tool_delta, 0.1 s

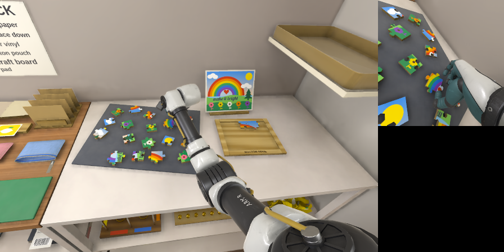R -47 555 628, 0 100 0, -50 0 86, 30, tips 16 16 107, 16 78 108, 6 43 74, -10 40 66, -21 39 60. Base. Head -35 38. Camera 579, 4 68 73, 100 -5 0

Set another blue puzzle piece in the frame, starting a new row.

R499500509500500500501t500500500i500500500m500500500r500500500l500500500 B500500500
